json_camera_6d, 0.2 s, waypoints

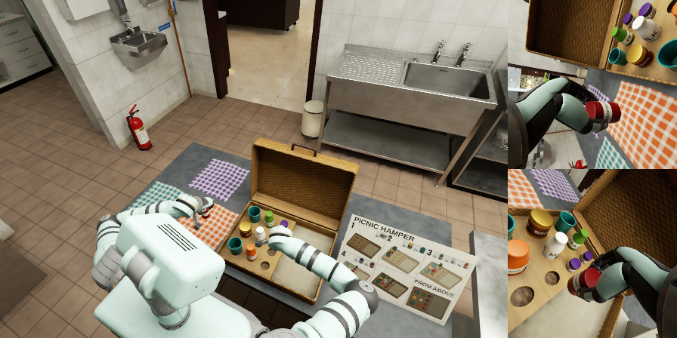R 102 293 1092, 5 72 70, 18 -69 70, 31, tips 12 16 105, 17 60 105, 3 60 105. L -207 174 1140, -23 47 85, -71 51 -48, 31, tips 12 -16 104, 17 -59 106, 3 -60 105. Base. Camera 1944, -5 -71 -70
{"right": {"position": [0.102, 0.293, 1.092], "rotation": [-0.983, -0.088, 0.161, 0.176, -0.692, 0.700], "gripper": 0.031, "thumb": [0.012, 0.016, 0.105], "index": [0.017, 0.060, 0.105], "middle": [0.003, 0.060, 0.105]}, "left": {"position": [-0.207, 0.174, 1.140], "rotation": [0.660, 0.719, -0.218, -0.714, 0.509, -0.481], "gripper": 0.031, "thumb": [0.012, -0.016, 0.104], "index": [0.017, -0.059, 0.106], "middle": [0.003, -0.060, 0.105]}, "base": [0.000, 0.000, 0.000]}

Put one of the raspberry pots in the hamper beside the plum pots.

{"right": {"position": [0.086, 0.293, 1.114], "rotation": [-0.985, -0.082, 0.155, 0.168, -0.692, 0.703], "gripper": 0.016, "thumb": [0.014, 0.038, 0.099], "index": [0.017, 0.046, 0.102], "middle": [0.004, 0.052, 0.103]}, "left": {"position": [-0.207, 0.174, 1.140], "rotation": [0.660, 0.718, -0.219, -0.714, 0.509, -0.481], "gripper": 0.016, "thumb": [0.014, -0.037, 0.099], "index": [0.018, -0.046, 0.102], "middle": [0.004, -0.051, 0.102]}, "base": [0.000, 0.000, 0.000]}
